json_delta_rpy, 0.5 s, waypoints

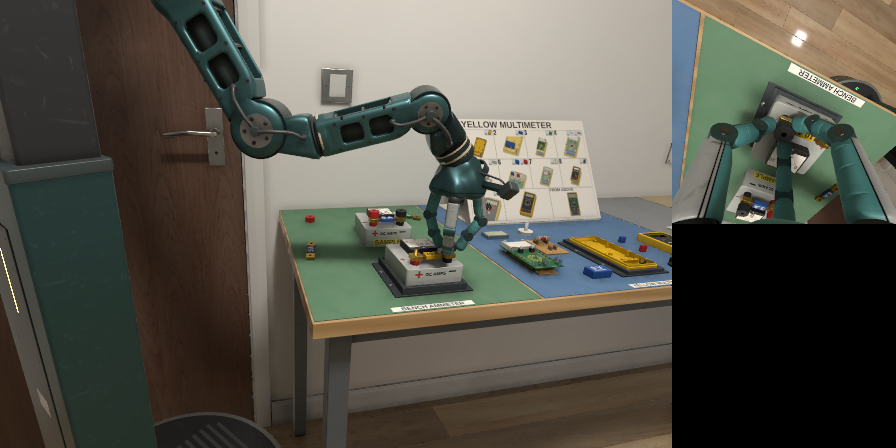R 367 -399 85, 1 0 -100, -73 68 0, 22, tips 0 -20 152, 17 10 153, -16 9 153. Base. Camera -276 -637 352, 74 58 -34, 62 -78 3

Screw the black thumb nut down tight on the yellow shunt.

{"arm": {"position": {"x": 0.1, "y": -0.6, "z": 0.2}, "rotation": {"roll": -0.1, "pitch": 0.4, "yaw": 38.8}, "grip": 0.19, "thumb": {"thumb_x": 0.0, "thumb_y": -2.5, "thumb_z": 0.0}, "index": {"index_x": 2.6, "index_y": 1.4, "index_z": -1.1}, "middle": {"middle_x": -2.5, "middle_y": 1.3, "middle_z": -0.5}}}
